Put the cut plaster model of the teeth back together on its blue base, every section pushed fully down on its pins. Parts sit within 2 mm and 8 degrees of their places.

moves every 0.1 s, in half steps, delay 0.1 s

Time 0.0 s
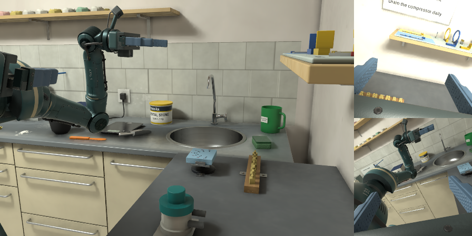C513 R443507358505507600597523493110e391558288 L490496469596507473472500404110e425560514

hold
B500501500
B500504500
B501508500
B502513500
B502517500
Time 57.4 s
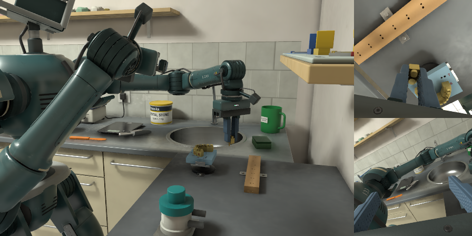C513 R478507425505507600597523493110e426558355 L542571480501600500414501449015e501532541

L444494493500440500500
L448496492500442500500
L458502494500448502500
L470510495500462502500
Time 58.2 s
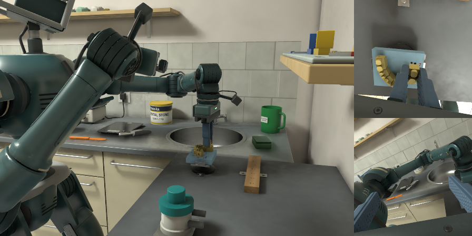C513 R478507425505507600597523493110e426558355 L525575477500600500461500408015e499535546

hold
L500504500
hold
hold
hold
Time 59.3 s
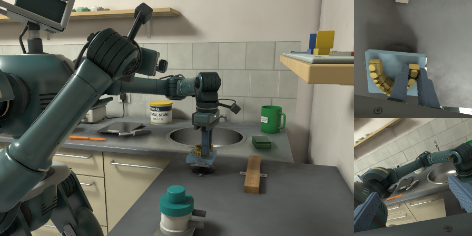C513 R478507425505507600597523493110e426558355 L524581477500600500461500408015e499538546

L500510500
L500510500
L500510500
L500512500
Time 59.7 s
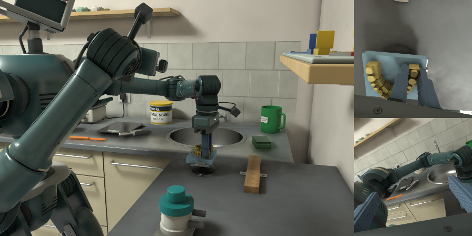C513 R478507425505507600597523493110e426557355 L524582477500600500461500408015e499539546

L500516500
L502500500
hold
hold
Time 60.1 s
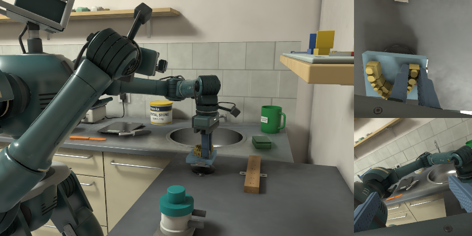C513 R478507425505507600597523493110e426558355 L524582477500600500461500408015e499539546

hold
hold
hold
L500500500500500500510
hold
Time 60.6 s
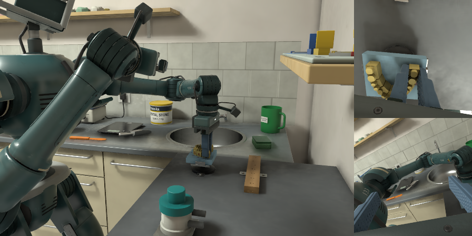C513 R478507425505507600597523493110e426558355 L524582477500600500461500408019e499539546

hold
L500500500
L500496500
L500480500
L500462500
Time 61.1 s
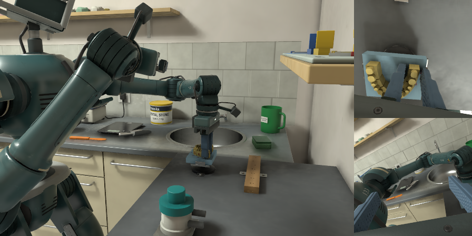C513 R478507425505507600597523493110e426558355 L524582477500600500461500408025e499538546

L496452502498502498500
L494450506496504494519
L492458510489508482500
L491468512480512469538
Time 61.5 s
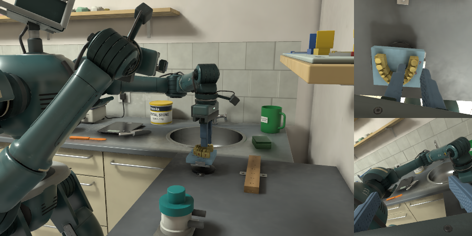C513 R478507425505507600597523493110e426558355 L524571478504600497459499409031e498534550

L485474515474516461500
L481474517474518459540
L481472517474518459500
L481472517472518459539
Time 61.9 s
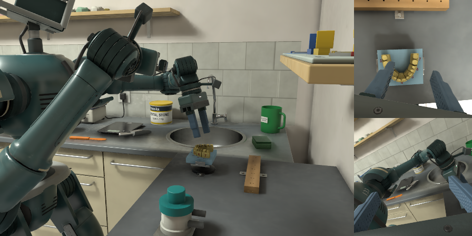C513 R478507425505507600597523493110e426558355 L520565481531592478447497415067e488534567

L479472515474516463500
L481474513478514467529
L486480509485512475500
L490486506489508484500
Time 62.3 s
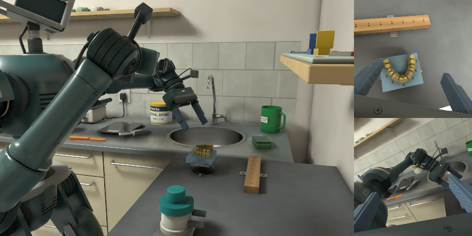C513 R478507425505507600597523493110e426558355 L516559484551575458437500422103e475532581

L494494502494504492500
hold
hold
hold
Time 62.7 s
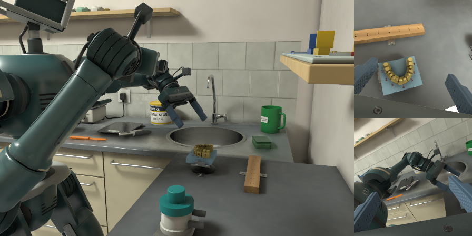C513 R478507425505507600597523493110e426558355 L515557485554570454435500424109e472531583

hold
hold
hold
hold
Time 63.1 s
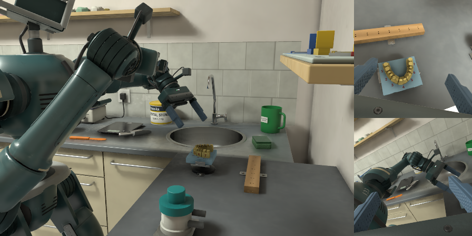C513 R478507425505507600597523493110e426558355 L515558485554571454435500424109e472531583

hold
hold
hold
hold
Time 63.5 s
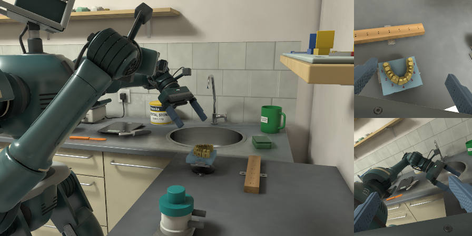C513 R478507425505507600597523493110e426558355 L515558485554571454435500424109e472531583

done
